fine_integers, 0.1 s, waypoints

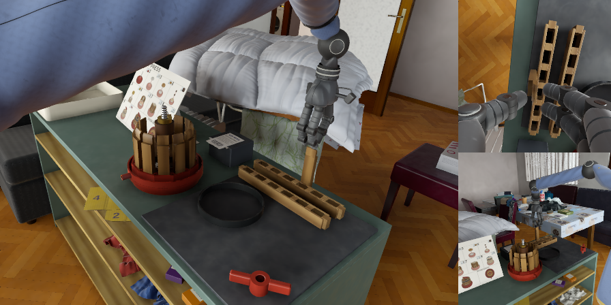R 987 -111 190, -1 0 -100, -99 -13 0, 21, tips 0 -22 176, 15 21 178, -15 21 178. Base. Camera 229 -636 600, 57 68 -47, 78 -62 6
98722,-11068,19002,23647,-20667,-98,2056,0,-2216,17622,1517,2101,17794,-1517,2079,17814,0,0,0

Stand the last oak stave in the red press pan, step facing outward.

98617,-11094,17769,23647,-20668,-101,2033,0,-2153,17630,1517,1908,17792,-1517,1875,17817,-4,13,-4
